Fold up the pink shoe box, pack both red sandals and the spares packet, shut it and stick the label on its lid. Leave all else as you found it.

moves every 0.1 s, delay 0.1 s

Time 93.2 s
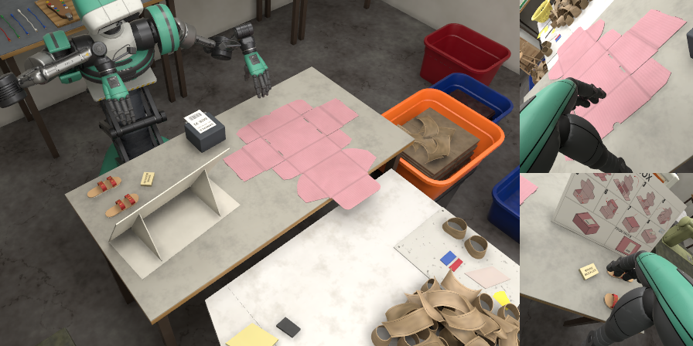C549 R390782562500600501549501413096t515488623i521606624m504606625r487607622l472604602e300751550 L503803622500600499450501587096t515512623i521394624m504394625r487393622l472396602e466812699

hold
R500497501 L500497500
R499491501e503503499 L500490501e499492501
R499482501499500500500e505501499 L499482501499500500500e498483502
R499475501e505495502 L499475501499500499500e498475503
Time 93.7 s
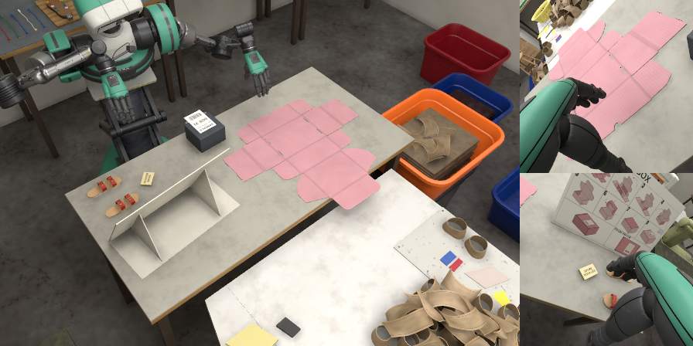C549 R390778562500600500549500413096t515488623i521606624m504606625r487607622l472604602e301751549 L503799622500600498450501587096t515512623i521394624m504394625r487393622l472396602e467808700

R498473502e505492503 L499473501e500473502
R499474501e503490504 L500473501e500472502
R500478500e501488505 L500477500e498474503
R500478499e500486505 L500478500e498474503
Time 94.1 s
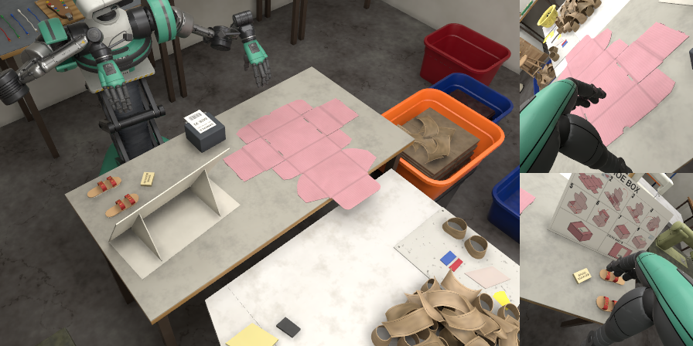C549 R389768562500600500549500413096t515488623i521606624m504606625r487607622l472604602e303748550 L503789622501600498450502587096t515512623i521394624m504394625r487393622l472396602e467800700

R500478499e500486505 L500479500e498475503
R500478500e501487505 L500478500e499475503
R500480500e501487505 L500480500e498476502
R500480499e501487505 L500479499e498476502
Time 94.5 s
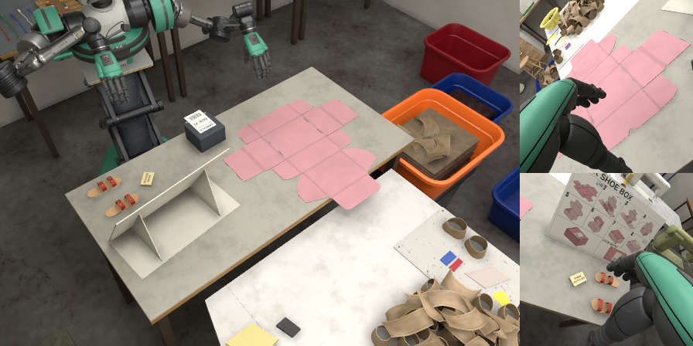C549 R390759562500600500549500413096t515488623i521606624m504606625r487607622l472604602e303742552 L503780622501600498450502587096t515512623i521394624m504394625r487393622l472396602e466789701

R500481499e502488505 L499480499e498476502
R501481500e503491504 L500480500e499476502
R501485499501500500500e503494504 L500485500e498479503
R500491499e503499504 L500491500501500501500e496484503
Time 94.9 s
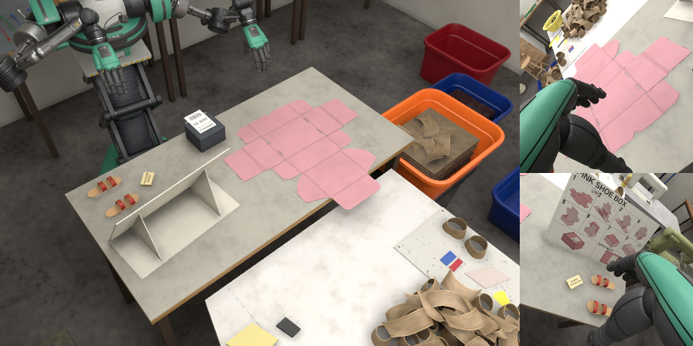C549 R390751562500600500549500413096t515488623i521606624m504606625r487607622l472604602e304737554 L503772622501600498450502587096t515512623i521394624m504394625r487393622l472396602e465779702

R500497499e502506502 L500498499
R500500500 L500500499
hold
hold
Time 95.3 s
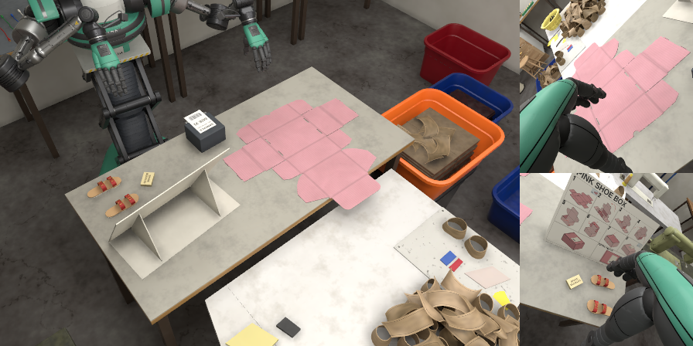C549 R390750562500600501549501413096t515488623i521606624m504606625r487607622l472604602e305738555 L503771622500600500450500587096t515512623i521394624m504394625r487393622l472396602e464775703

hold
B500501500
B502506502
B504513504
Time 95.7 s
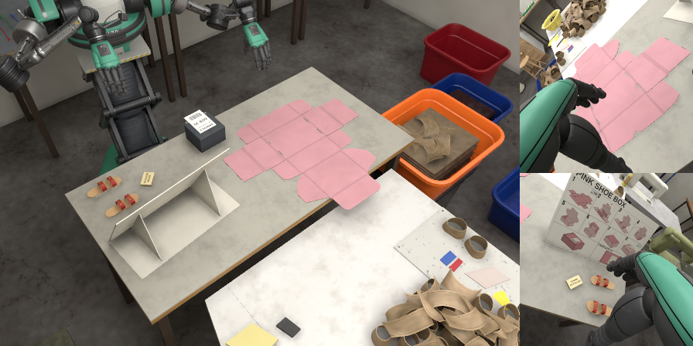C549 R390750562500600501549500413096t515488623i521606624m504606625r487607622l472604602e306738555 L504770622500600499450501587096t515512623i521394624m504394625r487393622l472396602e465775703

B506522506
B508530508
B510538511
B512545513
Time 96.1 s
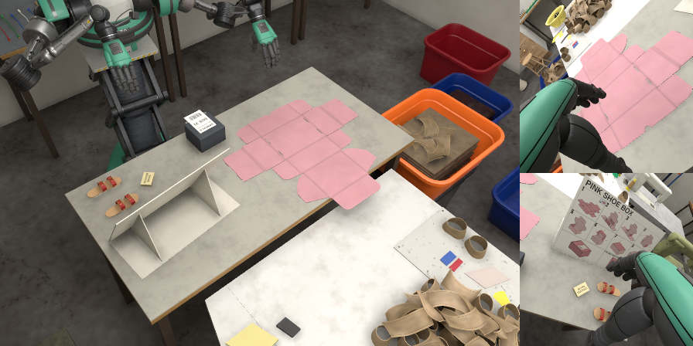C549 R404750566500600501551500414096t515488623i521606624m504606625r487607622l472604602e320738557 L516770628500600499448501586096t515512623i521394624m504394625r487393622l472396602e476775709

B514551514
B515556515
B516561517
B517565519
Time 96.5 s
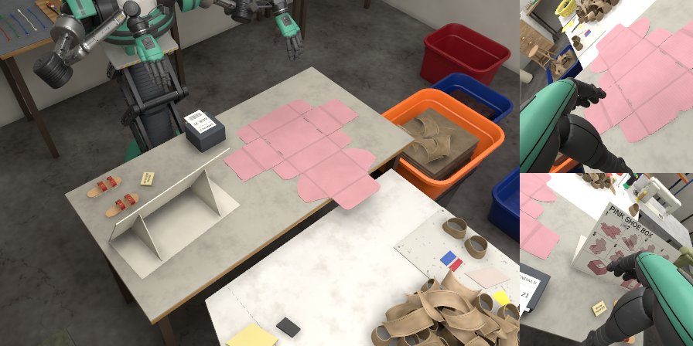C549 R428750573500600501554501416096t515488623i521606624m504606625r487607622l472604602e340738561 L537770640500600499445500584096t515512623i521394624m504394625r487393622l472396602e491775717

B518568520
B519570520
B519572520
B519572520
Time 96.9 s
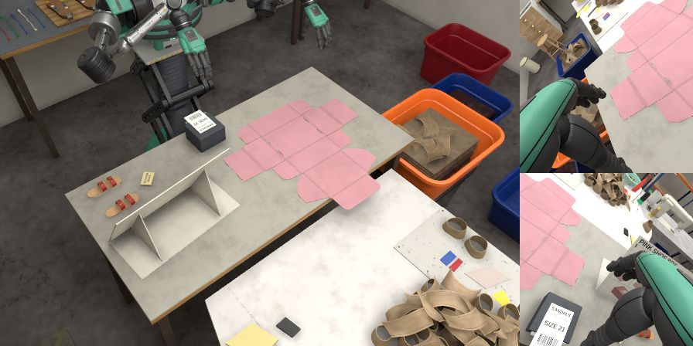C549 R466750587500600501560501420096t515488623i521606624m504606625r487607622l472604602e382738570 L571770660500600499440501580096t515512623i521394624m504394625r487393622l472396602e522775736

B519571520
B519570520
B518567519
B516563518
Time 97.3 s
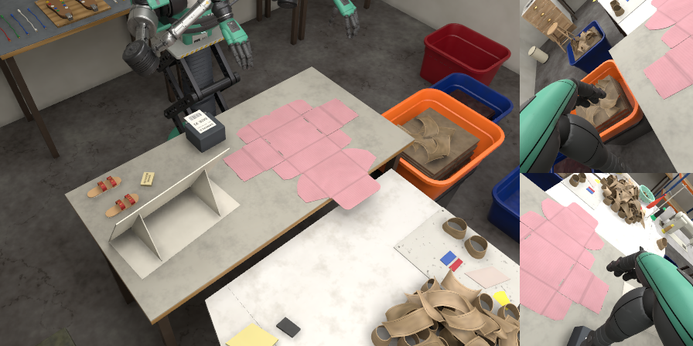C549 R499750601500600501564501423096t515488623i521606624m504606625r487607622l472604602e417738579 L600771681500600499435500576096t515512623i521394624m504394625r487393622l472396602e547775754

B515558516
B514553515
B513547513
B511540512
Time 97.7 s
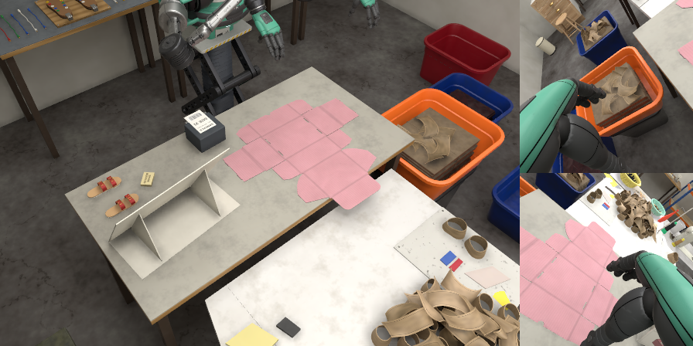C549 R522750613500600500567501426096t515488623i521606624m504606625r487607622l472604602e437738586 L619771696500600499432501574096t515512623i521394624m504394625r487393622l472396602e561775765

B509533509
B507525507
B505517505
B503509503
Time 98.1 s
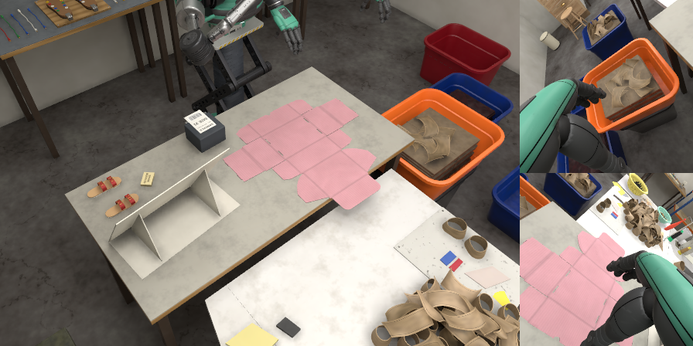C549 R536750620500600500569501428096t515488623i521606624m504606625r487607622l472604602e454738592 L631771706500600499430500572096t515512623i521394624m504394625r487393622l472396602e572775774

hold
hold
hold
hold
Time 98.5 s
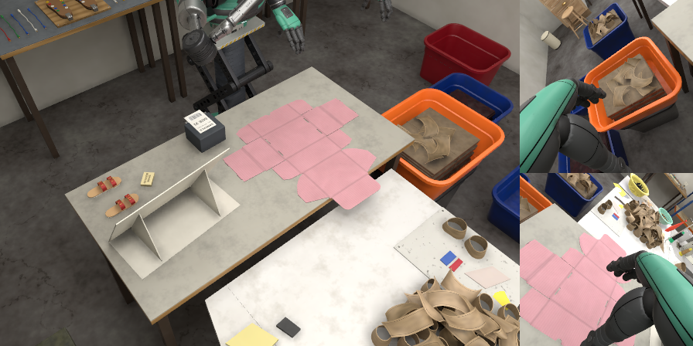C549 R537750620500600501569501428096t515488623i521606624m504606625r487607622l472604602e457738593 L632770707500600499430501572096t515512623i521394624m504394625r487393622l472396602e574775776

hold
hold
hold
hold
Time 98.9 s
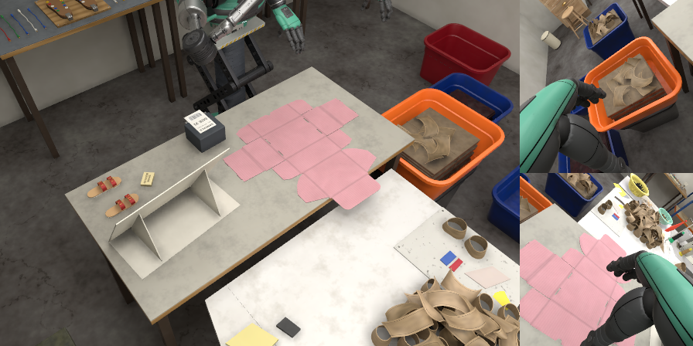C549 R537750621500600501569501428096t515488623i521606624m504606625r487607622l472604602e457738593 L632771707500600499430501572096t515512623i521394624m504394625r487393622l472396602e574775776

hold
R500500499500499500500
R501502497502497501500e498506500
R501505493503495501500e497512501
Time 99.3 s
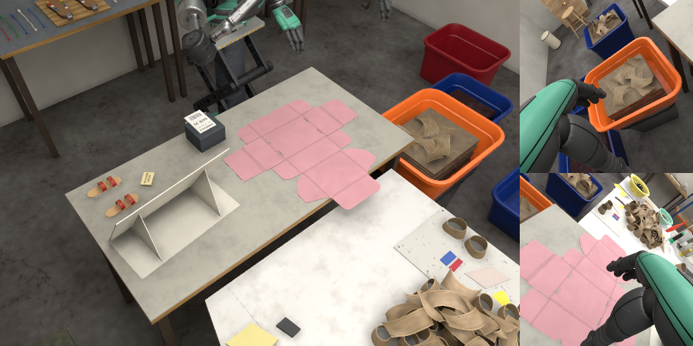C549 R537750620499600501570501429096t515488623i521606624m504606625r487607622l472604602e456739593 L632770707500600499430501572096t515512623i521394624m504394625r487393622l472396602e574775776

R501508489504493502500e495518501
R501510485505491502500e491522501
R500513480506489501500e489527503
R498517474506487501500e485531504
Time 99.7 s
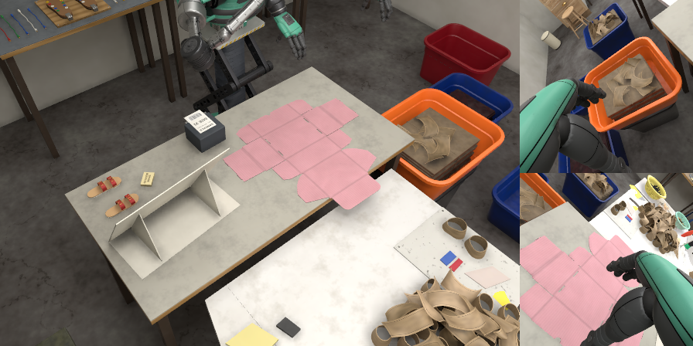C549 R538754615497600508579508439096t515488623i521606624m504606625r487607622l472604602e453748594 L632770707500600499430501572096t515512623i521394624m504394625r487393622l472396602e574775776

R495522468506487500500e482533506
R492527463505487499500e478533509
R488531459504487498500e476533511
R482535455502488498500e473532513
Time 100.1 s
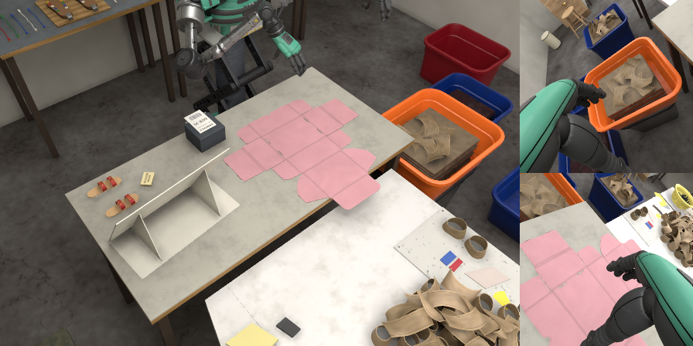C549 R535763602495599515588511454096t515488623i521606624m504606625r487607622l472604602e447758596 L632770707500600499430501572096t515512623i521394624m504394625r487393622l472396602e574775776

R476540453501489498500e472530515
R471542452499490498500e470526516
R466543454497491499500e470522517
R462542457495492499500e471519517
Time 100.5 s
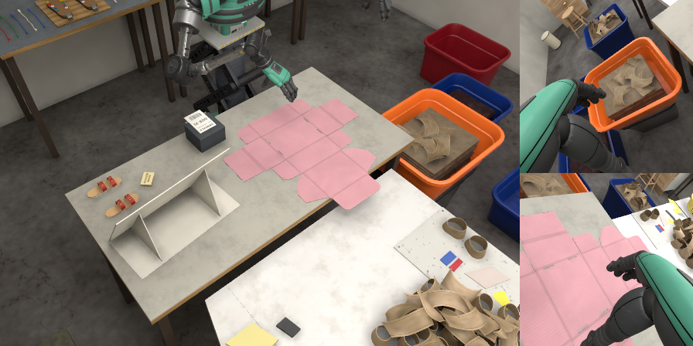C549 R523782581496599515595509469096t515488623i521606624m504606625r487607622l472604602e433772604 L632771707500600499430501572096t515512623i521394624m504394625r487393622l472396602e574775776

R460539461494494500500e472514517
R460536465494495501500e475511516
R463531471494496501500e478508514
R467526477494496502500e481505511
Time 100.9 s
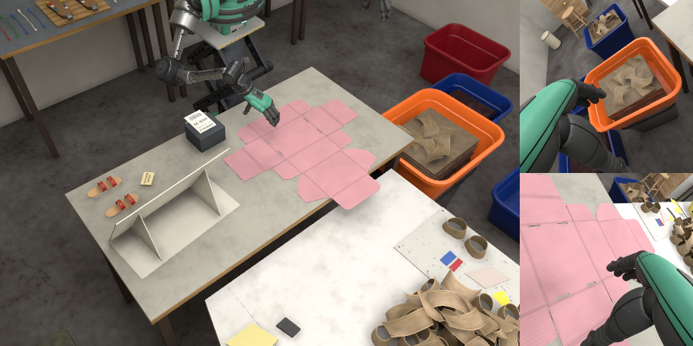C549 R507797565495600507597506476096t515488623i521606624m504606625r487607622l472604602e422777611 L632770707500600499430501572096t515512623i521394624m504394625r487393622l472396602e574775776

R473519482495497502500e486503508
R482512488497498501500
R491507494498499501500
hold
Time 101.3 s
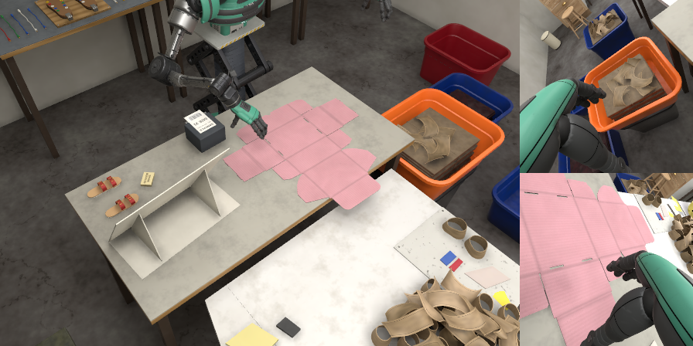C549 R499803560494600502597506479096t515488623i521606624m504606625r487607622l472604602e418778613 L632770707500600499430501572096t515512623i521394624m504394625r487393622l472396602e574775776

R499500500
hold
hold
L487507479500506500500
L474515458501511500500
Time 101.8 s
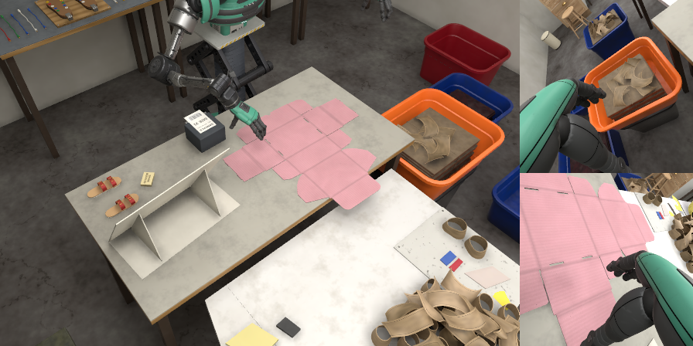C549 R499803560493600501597507479096t515488623i521606624m504606625r487607622l472604602e417778613 L632771706500600499431501572096t515512623i521394624m504394625r487393622l472396602e574775775

L467520447502514500500
L467519447501514501500
L467519448500514501500
L467519448500515500500
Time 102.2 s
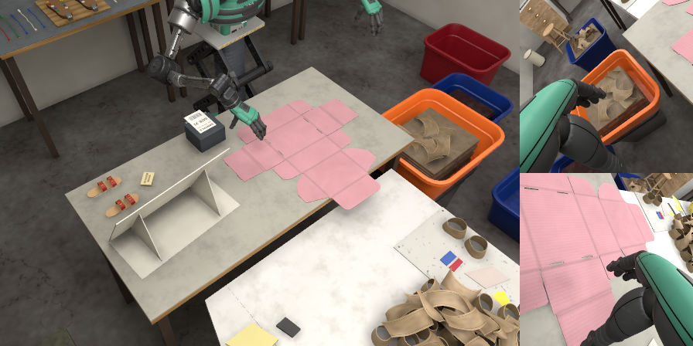C549 R499803560493600501597507479096t515488623i521606624m504606625r487607622l472604602e417778613 L620778688500600502444498583096t515512623i521394624m504394625r487393622l472396602e577775771

L467519448501515500500
L467519447501514501500
L467519447500514501500e501513459
L467519447500514500500e498513458
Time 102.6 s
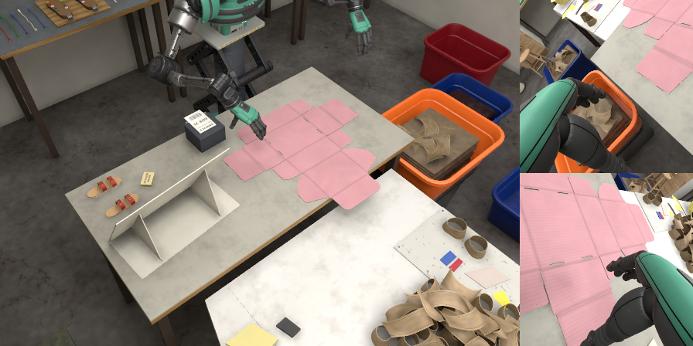C549 R499803560493600501597507479096t515488623i521606624m504606625r487607622l472604602e417778613 L607786667499600504462496592096t515512623i521394624m504394625r487393622l472396602e580778758

L467518447500515500500e496510457
L467518448501515500500
L467519448501514500500
L467519448500514500500
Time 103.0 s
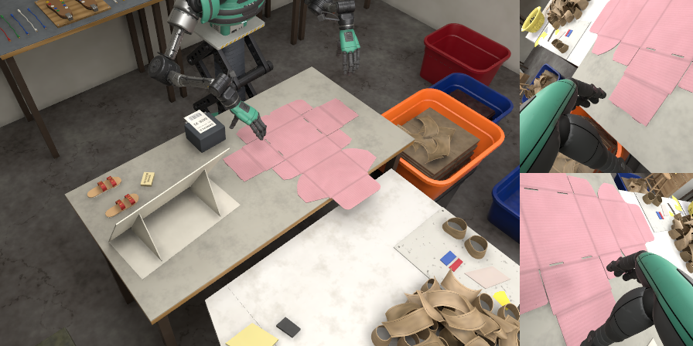C549 R499803560493600501597507479096t515488623i521606624m504606625r487607622l472604602e417778613 L593794645500600506482494598096t515512623i521394624m504394625r487393622l472396602e578782740

L467519447500514500500
L469518451500513500500
L480511469500509500500
L493504488
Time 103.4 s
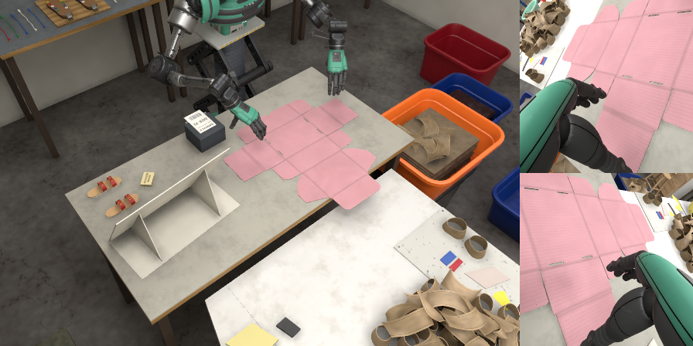C549 R499803560493600501597507479096t515488623i521606624m504606625r487607622l472604602e417778613 L579802622501600507503493600096t515512623i521394624m504394625r487393622l472396602e574782720

L500500499
hold
hold
hold
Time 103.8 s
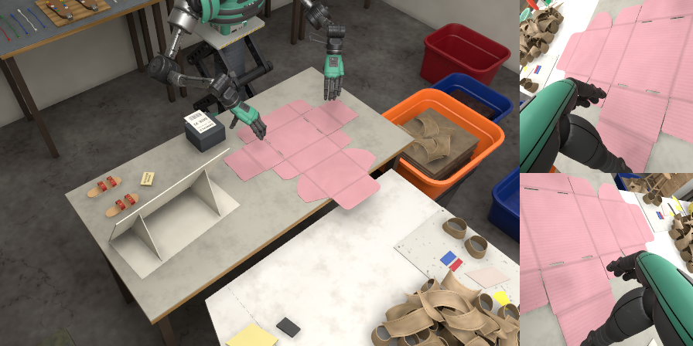C549 R499803560493600501597507479096t515488623i521606624m504606625r487607622l472604602e417778613 L578803621501600507504493600096t515512623i521394624m504394625r487393622l472396602e573783720

Lt505497501i500497499m500499500
Lt534476502i501487494m500492499r500497499
Lt557446489i503478488m500478495r499488496l498496497
Lt554420469i505468477m500465486r497475488l494493495
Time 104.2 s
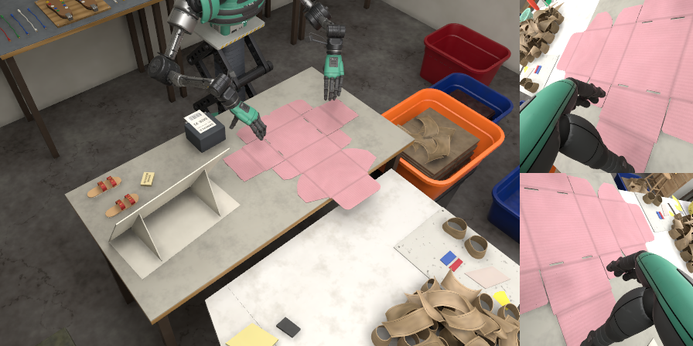C549 R499803560493600501597507479096t515488623i521606624m504606625r487607622l472604602e417778613 L578803621501600507504493600096t524507625i521391623m504392625r487393621l472396602e573783720

Lt517411453i505474479m500468484r496472484l491487489
Lt486432461i503484485m501479486r497480486l490484486
Li501495494m501490491r498489491l493489489
Lt485487494i500500499m500497497r499496496
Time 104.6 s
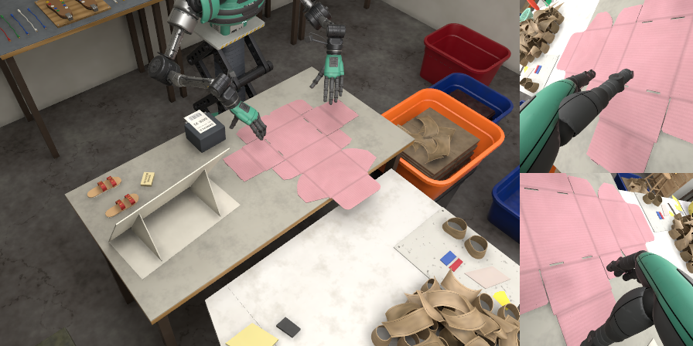C549 R499803560493600501597507479096t515488623i521606624m504606625r487607622l472604602e417778613 L578803621501600507504493600033t567404578i526360601m504353608r484362605l463383592e573783720

Lt495502506i501504504m500523514r500508506l499499499
Lt493511513i502513511m500580514r502550520l502522512
Lt485517516i503518513m501605475r506593498l511564507
Lt477517512i502523513m501581446r507590452l517579475
